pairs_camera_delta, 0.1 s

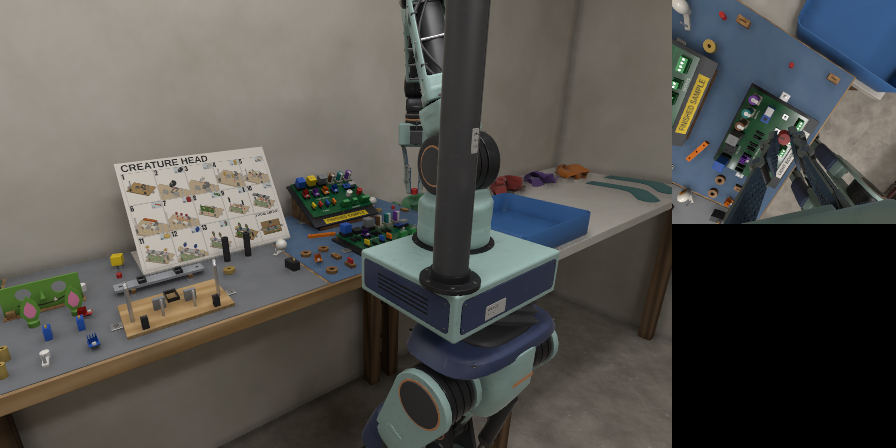R 229 -110 1192, 3 95 33, 98 3 -19, 19. Base. Camera 448, -3 -94 -33

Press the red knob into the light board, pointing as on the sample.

position x=+5 y=+6 z=+4 rotation rx=+0.1 ry=+0.7 rz=-0.5 grip=-19 | base forward=+0 left=+0 turn_left=+0.0
